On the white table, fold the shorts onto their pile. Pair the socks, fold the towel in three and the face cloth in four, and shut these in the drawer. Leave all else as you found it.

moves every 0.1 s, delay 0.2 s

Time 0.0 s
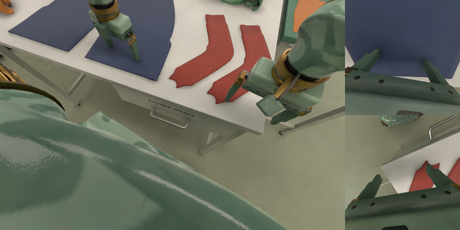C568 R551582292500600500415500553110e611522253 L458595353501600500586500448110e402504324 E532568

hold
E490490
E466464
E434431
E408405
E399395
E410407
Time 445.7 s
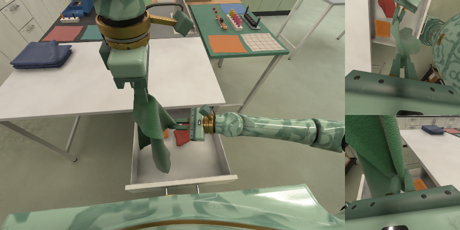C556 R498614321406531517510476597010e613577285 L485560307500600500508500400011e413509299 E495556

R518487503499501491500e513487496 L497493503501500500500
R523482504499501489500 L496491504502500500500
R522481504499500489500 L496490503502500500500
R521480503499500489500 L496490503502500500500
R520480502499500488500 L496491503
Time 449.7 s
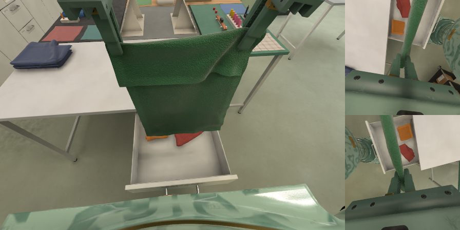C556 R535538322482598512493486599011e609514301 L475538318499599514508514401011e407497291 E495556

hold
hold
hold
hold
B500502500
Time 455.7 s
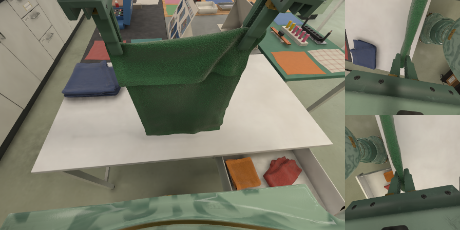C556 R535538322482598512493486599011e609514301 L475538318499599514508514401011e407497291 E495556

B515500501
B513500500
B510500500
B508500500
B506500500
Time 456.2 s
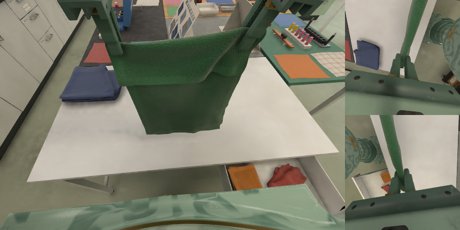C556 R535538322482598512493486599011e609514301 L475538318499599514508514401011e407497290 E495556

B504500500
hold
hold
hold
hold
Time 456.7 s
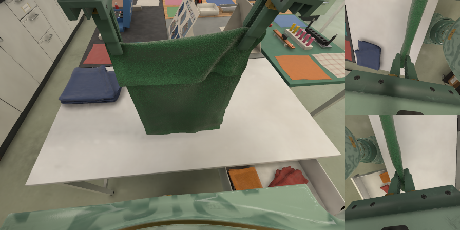C556 R535538322482598512493486599011e609514301 L475538318499599514508514401011e407497291 E495556

hold
hold
hold
hold
hold
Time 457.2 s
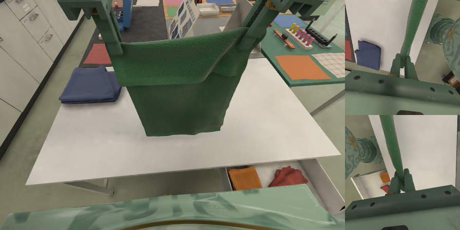C556 R535538322482598512493486599011e609514301 L475538318499599514508514401011e407497291 E495556

hold
hold
hold
hold
hold
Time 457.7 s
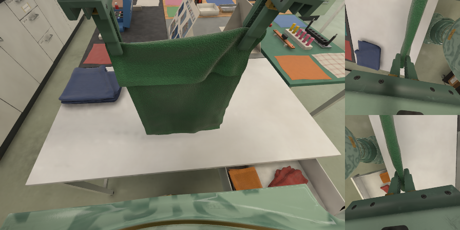C556 R535538322482598512493486599011e609514301 L475538318499599514508514401011e407497291 E495556

hold
hold
hold
hold
hold
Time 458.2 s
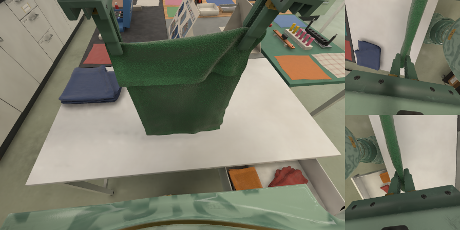C556 R535538322482598512493486599011e609514301 L475538318499599514508514401011e407497291 E495556

hold
hold
hold
R502502488499500499500 L502500488499500500500
R504504477498500498500 L504502476498500500500
R504505474497500498500 L504503474497500500500
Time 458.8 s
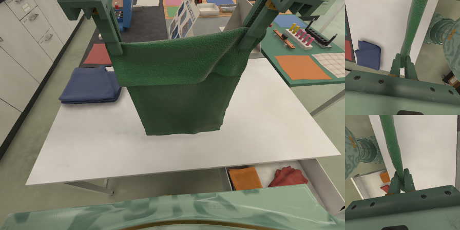C556 R535538322482598512493486599011e609514301 L475538318499599514508514401011e407497291 E495556

R503506478497500498500 L504503478497500500500
R503507484497500497500 L503505483497500500500
R503507488497500497500 L502506487496500500500
R502508490497500498500 L501506491496500500500
R501508494497500498500 L501507494497500500500
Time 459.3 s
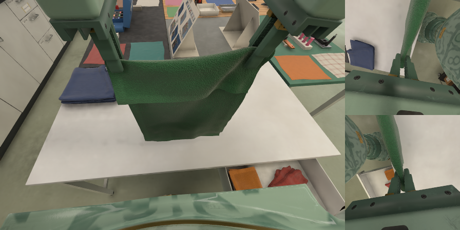C556 R537542311487599507492491599010e611515300 L477540306499600509508509401011e407495289 E495556

R500509499 L501508499
R499510504499500499500 L500510504499500500500
R499511508499500500500 L499511508499500500500
R499511511 L499511511499500499500
R500511514 L499511514
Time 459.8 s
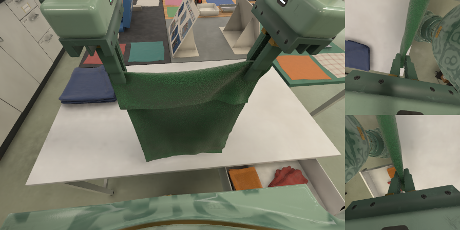C556 R537547310490599504492496600010e611517301 L478545305499600504508504400011e407498291 E495556

R499510516500500500500 L499510516500500500500
R499510519 L498510519
R498510521 L498510521
R498509521 L498510520
R499509519 L498509519
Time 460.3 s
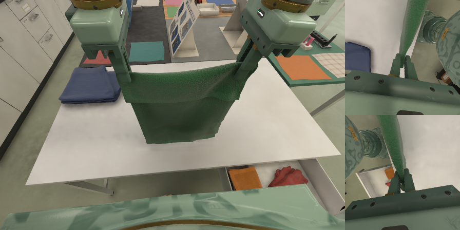C556 R537553319489599503492497600010e610521303 L477551314500600503508503400011e408504295 E495556

R499510519 L499509519
R499510519 L499510519
R499511519501500500500 L499512519501500500500
R498512519502500500500 L498513519502500500500e502516507
R498514519503500500500 L498514519503500500500e502517507
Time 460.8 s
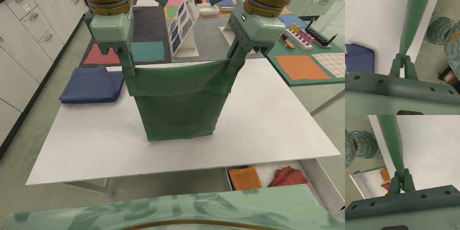C556 R536559330489599503492497600010e607523305 L476557325500600503508503400011e409511299 E495556

R498515519503500500500 L498514519503500500500e502516506
R499516519503500501500 L498516519503500501500
R499517519503500501500 L498517519504500501500
R499518519504500500500 L499518519504500500500
R498519518504500500500 L499518519503500500500
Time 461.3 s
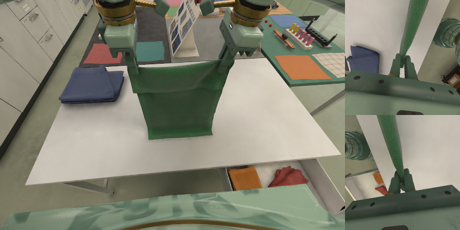C556 R535566340489599506492493599010e606526307 L475564335499600507508507401011e410517301 E495556

R498519519503500500500 L498519519503500500500
R499519519503500500500 L498520519504500500500
R499520519504500501500 L499521519504500500500
R499521519504500501500 L499520519504500500500
R499521519504500500500 L499520518504500500500
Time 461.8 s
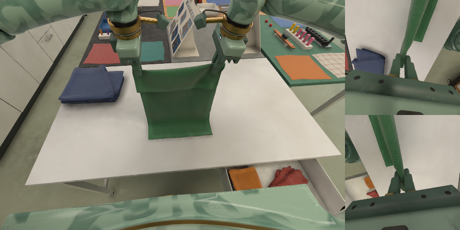C556 R534576351489599512492487599011e603532309 L474575346499599513508513401011e412527304 E495556

R498520519504500500500 L498521519503500500500
R498521519503500500500 L498521519503500500500
R499521519503500500500 L499521519504500501500
R499521519504500501500 L499520519505500501500
R499520519505500501500 L499520519505500500500
